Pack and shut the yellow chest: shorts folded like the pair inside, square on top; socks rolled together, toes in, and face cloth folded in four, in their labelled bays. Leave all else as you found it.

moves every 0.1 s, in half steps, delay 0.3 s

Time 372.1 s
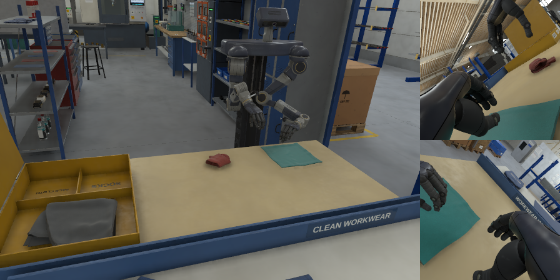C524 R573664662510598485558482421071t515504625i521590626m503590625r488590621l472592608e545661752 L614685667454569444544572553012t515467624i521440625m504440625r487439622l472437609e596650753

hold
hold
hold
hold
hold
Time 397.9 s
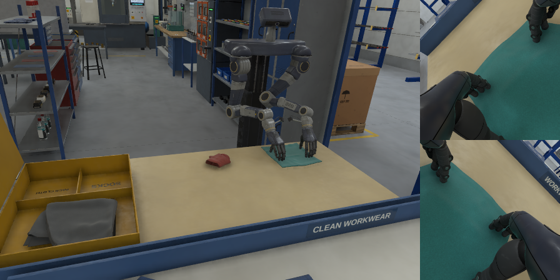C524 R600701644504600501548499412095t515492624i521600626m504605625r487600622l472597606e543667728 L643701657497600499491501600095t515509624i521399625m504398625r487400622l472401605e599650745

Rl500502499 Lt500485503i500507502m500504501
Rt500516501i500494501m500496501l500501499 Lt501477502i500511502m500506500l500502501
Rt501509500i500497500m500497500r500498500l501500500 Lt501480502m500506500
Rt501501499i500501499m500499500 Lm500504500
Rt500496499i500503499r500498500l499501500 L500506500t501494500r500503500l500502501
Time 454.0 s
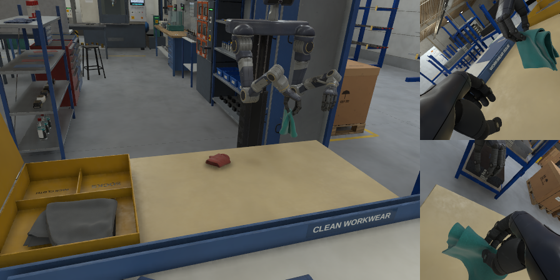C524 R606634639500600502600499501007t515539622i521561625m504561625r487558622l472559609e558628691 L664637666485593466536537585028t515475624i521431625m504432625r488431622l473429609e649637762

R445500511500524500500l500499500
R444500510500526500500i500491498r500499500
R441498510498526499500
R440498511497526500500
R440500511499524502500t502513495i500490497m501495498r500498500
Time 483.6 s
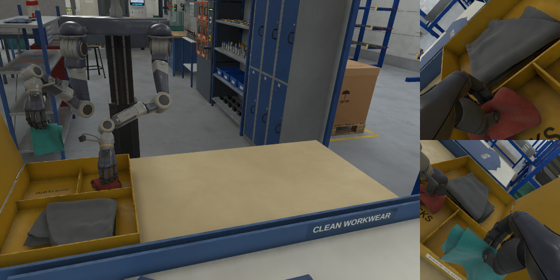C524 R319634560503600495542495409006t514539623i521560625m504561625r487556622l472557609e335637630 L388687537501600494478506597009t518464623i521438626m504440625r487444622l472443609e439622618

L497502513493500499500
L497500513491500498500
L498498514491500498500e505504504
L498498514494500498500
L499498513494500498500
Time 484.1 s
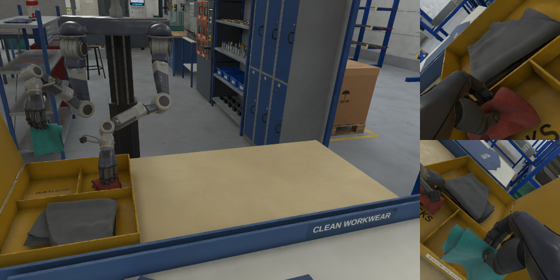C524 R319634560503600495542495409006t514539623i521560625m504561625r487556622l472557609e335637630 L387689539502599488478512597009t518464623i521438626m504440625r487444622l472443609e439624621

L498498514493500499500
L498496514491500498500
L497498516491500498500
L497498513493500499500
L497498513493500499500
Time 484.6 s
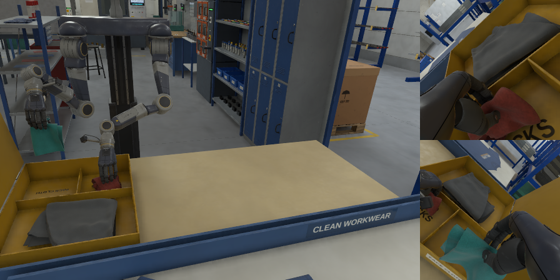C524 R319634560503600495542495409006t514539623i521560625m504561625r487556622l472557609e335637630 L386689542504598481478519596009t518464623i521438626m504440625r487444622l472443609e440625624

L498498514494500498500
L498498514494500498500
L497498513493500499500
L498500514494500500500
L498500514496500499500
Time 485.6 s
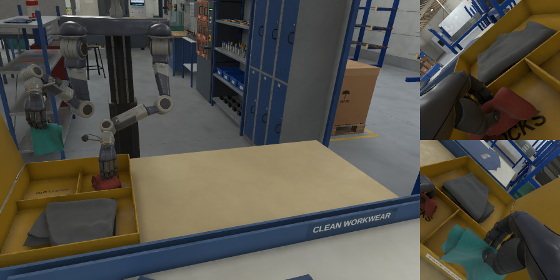C524 R319634560503600495542495409006t514539623i521560625m504561625r487556622l472557609e335637630 L384688548507595470479531593009t517464623i521438626m504440625r487444622l472443609e440628629

L497502513494500498500
L498502514496500499500
L499504513494500500500
L498504511494500500500
L497502513496500499500
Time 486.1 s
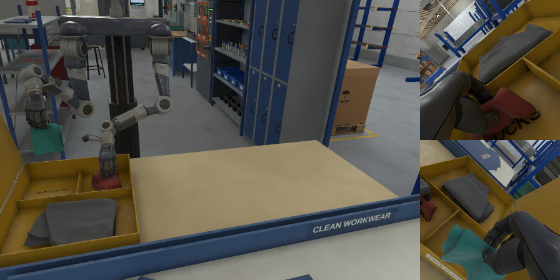C524 R319634560503600495542495409006t514539623i521560625m504561625r487556622l472557609e335637630 L383689551508594466479535591009t517464623i521438626m504440625r487444622l472443609e440629631

L497502513496500499500
L498504511
L499504513498500499500
L499504513498500499500
L497504513497500500500
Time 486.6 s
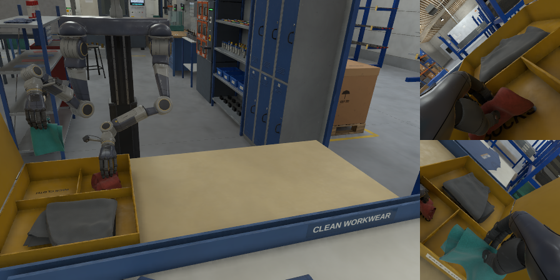C524 R319634560503600495542495409006t514539623i521560625m504561625r487556622l472557609e335637630 L382690554508592462479539590009t517464623i521438626m504440625r487444622l472443609e440630632

L498504511496500499500
L498504511
L498506511
L499504510497500500500
hold
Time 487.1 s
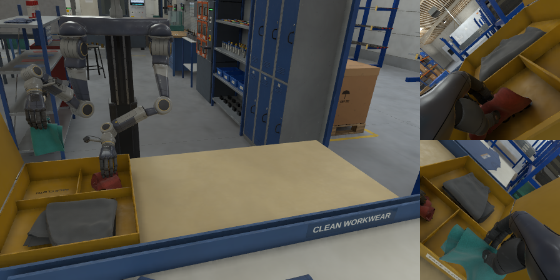C524 R319634560503600495542495409006t514539623i521560625m504561625r487556622l472557609e335637630 L382692557509591460480541589009t517464623i521438626m504440625r487444622l472443609e439631634

hold
hold
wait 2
L499500504504500501500
L499500507507500501500t499491497i500508497m500502499r500499500l500498500
L499498510509500502500t498500500i500502499m500498500r500494500l500493500
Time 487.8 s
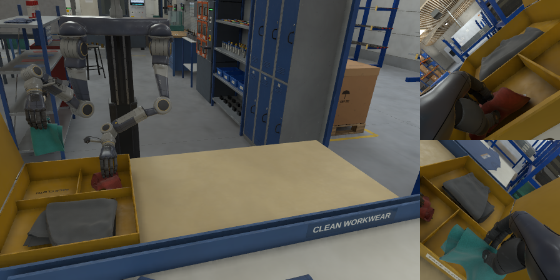C524 R319634560503600495542495409006t514539623i521560625m504561625r487556622l472557609e335637630 L381693558509591459480542588009t517464623i521438626m504440625r487444622l472443609e439631634

L499500513510500504500t498506501i500498500m500496501r500492500l501492500
L499500513513500503500t498509501i500495500m500494501r500491500l500492500
L499500513516500503500t498506500i500497499m500496500r500495500l500495500
L498498514520500504500t498507500i500495500m500496500r500495500l500494500
L497498513522500506500t499503500i500498500l500496500e507496492
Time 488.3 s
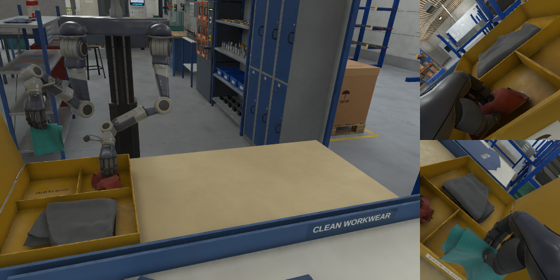C524 R319634560503600495542495409006t514539623i521560625m504561625r487556622l472557609e335637630 L381693560508594466479535591017t516469624i521436626m504436626r487437622l473436609e439631635

L499498510524500505500t500501500i500498500
L501498508524500505500
L501498508524500505500
L500496506524500505500l500499500
L500496506524500505500
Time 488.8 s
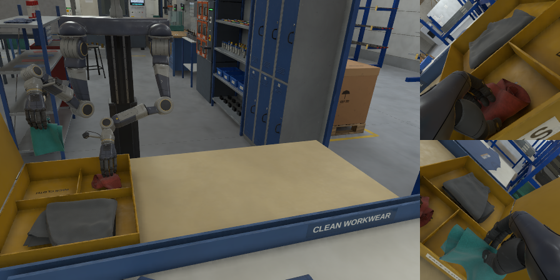C524 R319634560503600495542495409006t514539623i521560625m504561625r487556622l472557609e335637630 L380693564503599486478514596028t514475625i521432625m504432626r487431622l472429609e441631634

L500498506523500507500t500501500m500499499r500499500
L500498503523500507500
L502498501523500504500
L502498501514500502500
L500498503
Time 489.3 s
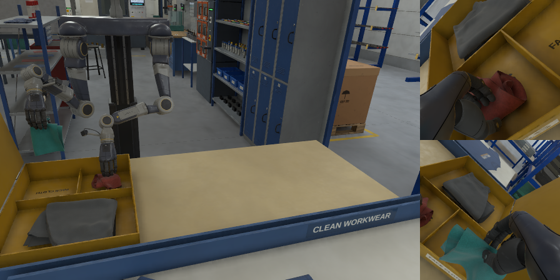C524 R319634560503600495542495409006t514539623i521560625m504561625r487556622l472557609e335637630 L379693566498600509478491597029t514475624i521431625m504431625r487430622l472429609e440629630

hold
hold
hold
L502486501499500502500
L502472501
L503464500
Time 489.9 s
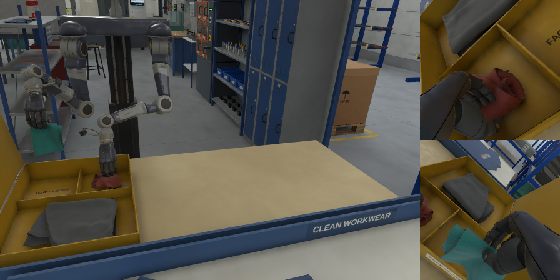C524 R319634560503600495542495409006t514539623i521560625m504561625r487556622l472557609e335637630 L379693566497598518478482596030t514476624i521431625m504430625r487430622l472429609e440628628

L503462500
L504460498e509494489
L507458495
L508456491
L511456488
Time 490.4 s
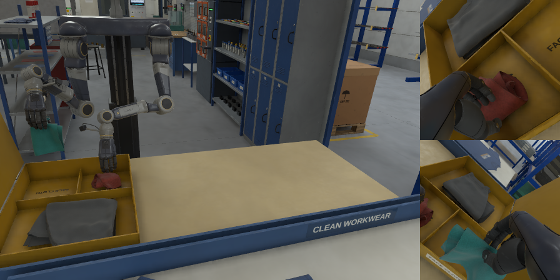C524 R319634560503600495542495409006t514539623i521560625m504561625r487556622l472557609e335637630 L380685565496598517478482596030t514476624i521431625m504430625r487430622l472429609e441628627

L514456483
L519458482
L520460480
L521462479
L523466477
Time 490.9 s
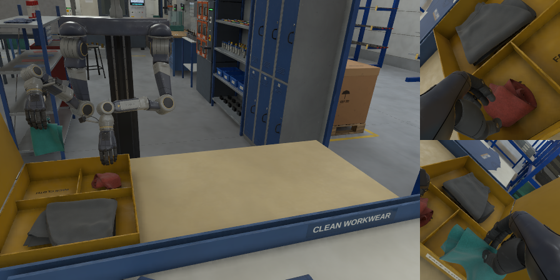C524 R319634560503600495542495409006t514539623i521560625m504561625r487556622l472557609e335637630 L382673561496598517478482596030t514476624i521431625m504430625r487430622l472429609e443625624

L522468474
L520474477
L519480482
L514488491
hold
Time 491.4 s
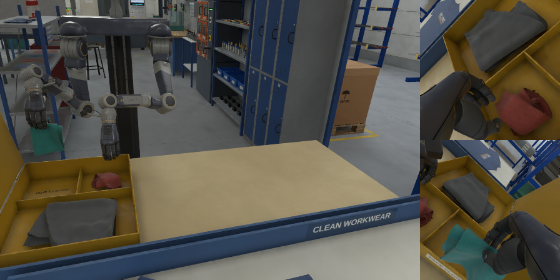C524 R319634560503600495542495409006t514539623i521560625m504561625r487556622l472557609e335637630 L388664554496598517478482596030t514476624i521431625m504430625r487430622l472429609e445622620

hold
hold
L500502503497500500500t501502500i500497500m500498500r500498500l500497500
L499506504e503498500
L499508504497500500500i500498500
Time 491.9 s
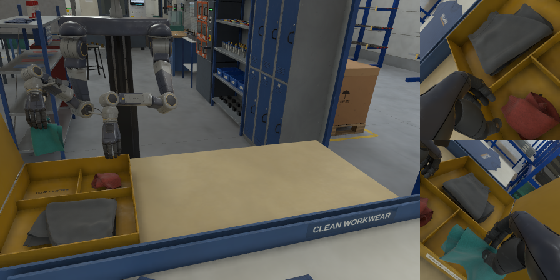C524 R319634560503600495542495409006t514539623i521560625m504561625r487556622l472557609e335637630 L390662552496598517478482596030t514476624i521431625m504430625r487430622l472429609e446622619

L497510503497498500500t500503500i500497500m500497500r500497500l500497500
L499512504498498499500
L499510504498498499500
L499510504t500503500i500497500m500497500r500497500l500497500
L499510504t500503500
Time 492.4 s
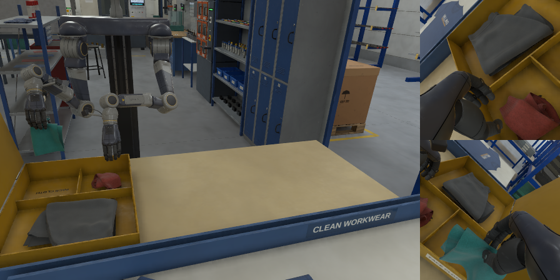C524 R319634560503600495542495409006t514539623i521560625m504561625r487556622l472557609e335637630 L390664552496599515477484596037t515479624i521426625m504427625r487426622l472424609e446622620

L499510504497498500500
L499510504
L500510503500498500500t500503500i500498500m500497500r500497500l500497500
L500510503
L499508502500498500500i500498500
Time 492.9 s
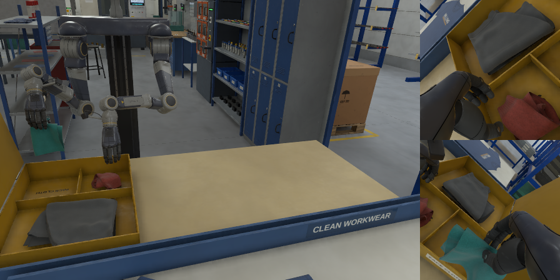C524 R319634560503600495542495409006t514539623i521560625m504561625r487556622l472557609e335637630 L389667553496599514476486596043t515482624i521424625m504424625r487423622l472421609e445623622

L500510503
L500510503t500503500i500497500m500498500r501498500l500498500
L500510503
L499510502500498500500
L500510503r500499500
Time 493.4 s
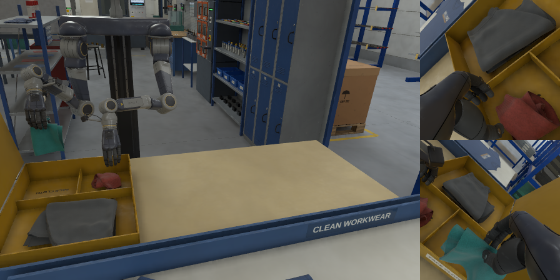C524 R319634560503600495542495409006t514539623i521560625m504561625r487556622l472557609e335637630 L389670553496599514474485596050t515485624i521421625m504420625r487420622l472418609e445624622

L500510503
L500510503502498501500t500502500i500498500m500498500r500498500l500498500
L500510500
L500510500i500499500
L502510501
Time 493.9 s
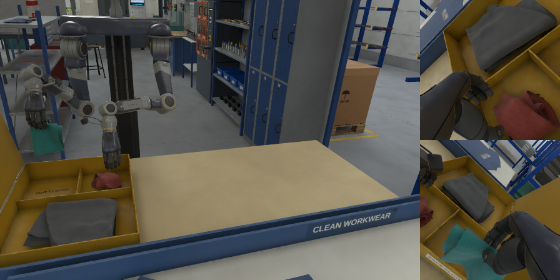C524 R319634560503600495542495409006t514539623i521560625m504561625r487556622l472557609e335637630 L388674553496599515473484595054t515488624i521419625m504419625r488418622l472416609e444624622

L502510501t501501500i500499500m500499500r500499500l501499500
L502510501502500501500
L500510500t500501500
L500508500503498500500
L502508501
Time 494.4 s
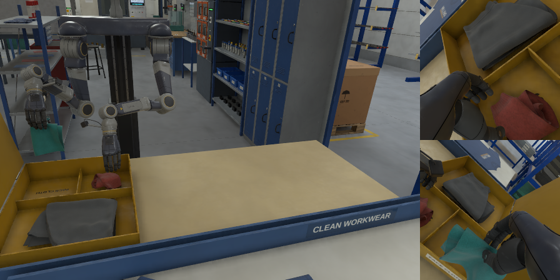C524 R319634560503600495542495409006t514539623i521560625m504561625r487556622l472557609e335637630 L388677553495599516473483595057t515490624i521417625m504417625r488416622l473414609e443624622

L502510501t500501500i500499500m500499500r500499500
L502510501502500501500
L500510500
L500510500502500501500
L502510501
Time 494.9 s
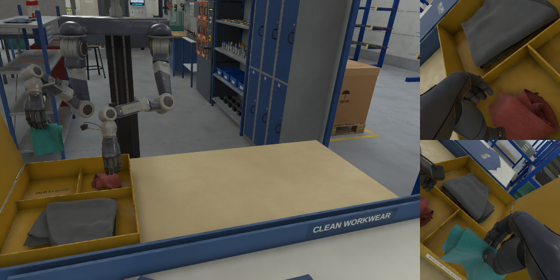C524 R319634560503600495542495409006t514539623i521560625m504561625r487556622l472557609e335637630 L388680552495598518472482594059t515490624i521416625m504416625r488416622l473414609e442624622

L503510500502500501500
L503510500
L501508498503500500500
L501508498504500501500
L501508498
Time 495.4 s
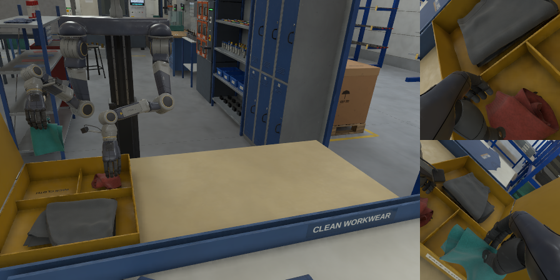C524 R319634560503600495542495409006t514539623i521560625m504561625r487556622l472557609e335637630 L388683552494598519472480594059t515491624i521416625m504416625r488416622l473414609e442624622

L503510497502500501500
L503510497504500501500
L503508497504500501500
L503508500504500501500
L503510500504500501500
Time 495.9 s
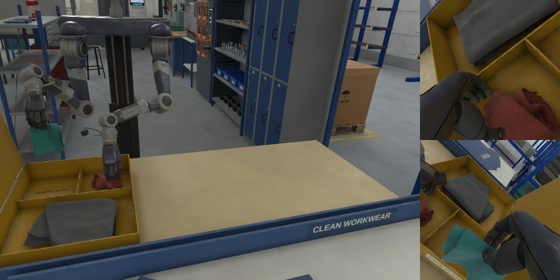C524 R319634560503600495542495409006t514539623i521560625m504561625r487556622l472557609e335637630 L388686551493597523472476593059t515491624i521416625m504416625r488416622l473414609e441623620

L501510498504500501500
L501510498504500501500
L501510498506500502500
L503510500506500502500
L502510501506500502500
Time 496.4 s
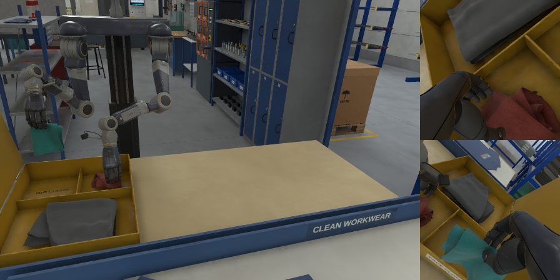C524 R319634560503600495542495409006t514539623i521560625m504561625r487556622l472557609e335637630 L389689550492596527473472592059t515491624i521416625m504416625r488416622l473414609e439622618

L502510501507500504500
L503510500510500504500
L503510500509500502500
L502510501509500502500
L500508506507500504500
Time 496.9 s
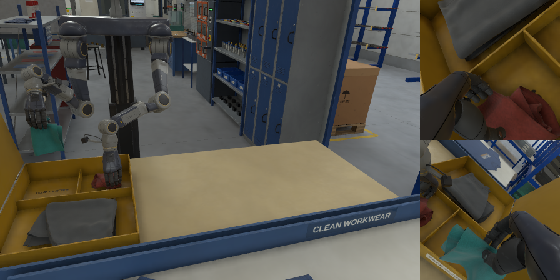C524 R319634560503600495542495409006t514539623i521560625m504561625r487556622l472557609e335637630 L389692549490593535473464589059t515491624i521416625m504416625r488416622l473414609e437620616

L499506507506500502500
L498506509506500502500
L498504509504500501500
L498504511
L499502513502500501500
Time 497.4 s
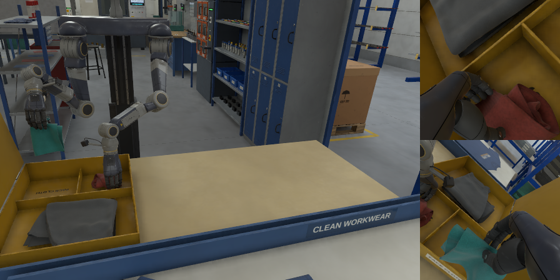C524 R319634560503600495542495409006t514539623i521560625m504561625r487556622l472557609e335637630 L388694550488590541474457587059t515491624i521416625m504416625r488415622l473414609e435619614

L499502513
L498502514e507502501
L499500513
L501500508
Lm500500501
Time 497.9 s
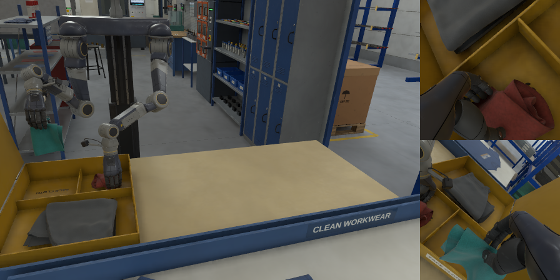C524 R319634560503600495542495409006t514539623i521560625m504561625r487556622l472557609e335637630 L387695553487590542475456586060t515491624i521415625m504416625r488415622l473414609e436619615

hold
Li499501500
hold
L503498500
L509492487498498499500
L513480479493498496500
L507466485485500495500
L501456498481500494500i501499500
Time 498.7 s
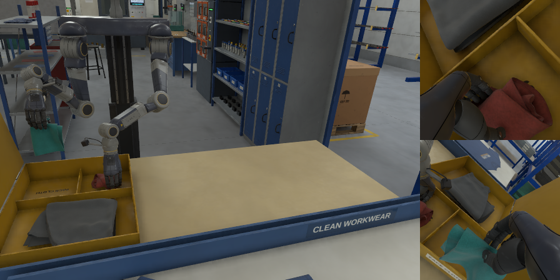C524 R319634560503600495542495409006t514539623i521560625m504561625r487556622l472557609e335637630 L388695553487590542475456586059t515491624i521416625m504416626r488415622l473414609e436619614

L500452506481500494500
L500454506485500495500
L500456506488500495500
L499456504490500496500
L500456503490500496500
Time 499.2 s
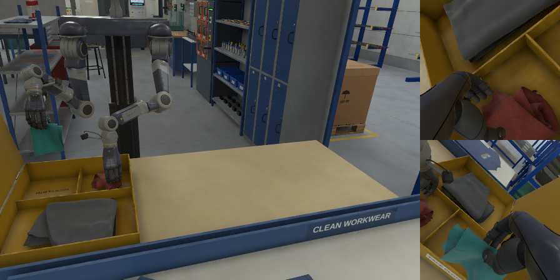C524 R319634560503600495542495409006t514539623i521560625m504561625r487556622l472557609e335637630 L389685550491595529472470591060t515491624i521416625m504416626r488415622l473414609e441621618

L500456503490500496500
L500456506491500498500e511496496
L500454506493500499500
L500454506494500498500
L500456506496500499500
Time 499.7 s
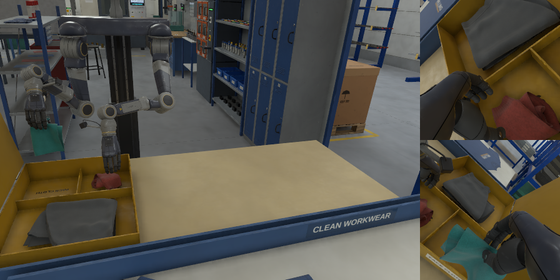C524 R319634560503600495542495409006t514539623i521560625m504561625r487556622l472557609e335637630 L389673550495598519471480594060t515491624i521416625m504416626r488415622l473414609e443622619

L500456503496500499500
L500462503
L500478503
L500492503
hold
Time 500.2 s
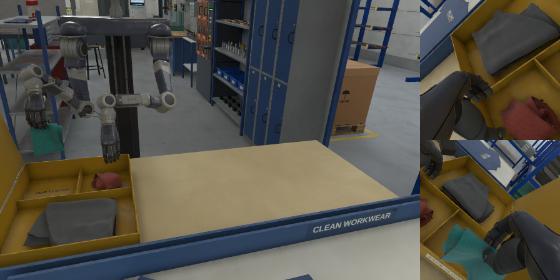C524 R319634560503600495542495409006t514539623i521560625m504561625r487556622l472557609e335637630 L389661551496599514471485595060t515491624i521416625m504416626r488415622l473414609e444620617

hold
R503506497 L515492507496508499500
R505512491500502500500 L529486512492514501500
R509516489 L535482515489516501500
R508518488499504502500 L537482516490518499500
